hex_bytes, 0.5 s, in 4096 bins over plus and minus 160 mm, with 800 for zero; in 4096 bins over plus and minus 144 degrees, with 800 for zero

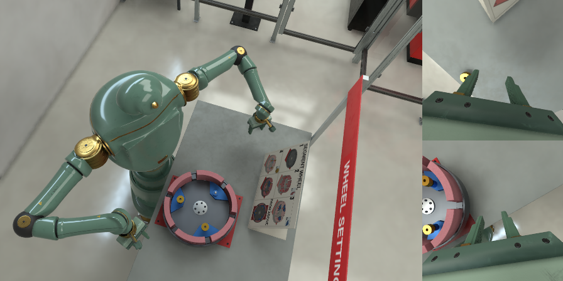R -202 1277 155, 31 93 -22, -58 0 -81, 39. L 327 1353 738, 0 100 -1, -92 0 -40, 60. Base. Camera 2307, 6 90 44, 100 -6 0

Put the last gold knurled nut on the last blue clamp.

8007FC7FE800800800A6455046B94C8027FC69E74C800800800
